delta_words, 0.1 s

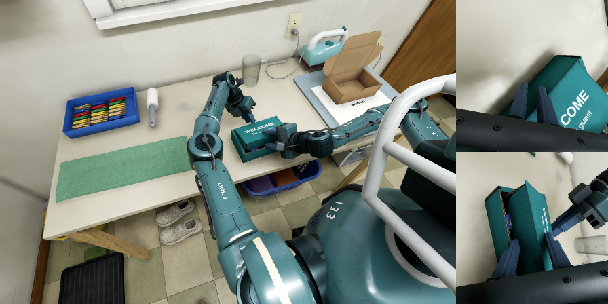R 129 612 451, -58 59 56, -23 -78 59, 42. L 76 644 569, 48 87 -4, 75 -44 -49, 16. Base. Camera 705, -2 84 54, 100 2 0

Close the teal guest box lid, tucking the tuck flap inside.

R right 4 down 3 near 1 tipnear 10 cw 1 tipright 4 close 1 L right 1 near 1 tipaway 0 open 1 B500500500
